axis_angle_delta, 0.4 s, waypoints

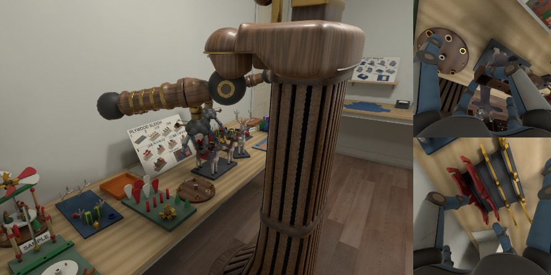R 693 -415 115, 13 1 -99, -43 90 -5, 86, tips 0 -53 179, 146 0 157, 0 52 179, -146 0 157. L 419 -12 178, 0 -10 -100, 97 -25 3, 28, tips 0 23 178, 117 0 177, 0 -24 178, -116 0 177. Base. Camera -368 931 711, 58 -74 -35, -79 -61 -2

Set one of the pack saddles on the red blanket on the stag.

right position: 0.0 0.0 0.0; rotation: -0.99 0.16 -0.01 0.1; gripper: 8.7; index: 0.0 0.0 0.0; middle: 0.0 0.0 0.0; ring: 0.0 0.0 0.0
left position: -0.1 0.1 -0.7; rotation: -0.75 0.08 0.66 2.9; gripper: 1.3; thumb: 0.0 -1.3 -0.6; index: 0.0 0.0 0.0; middle: -0.1 1.9 -1.0; ring: 0.0 0.0 0.0
base: 0.0 0.0 0.0
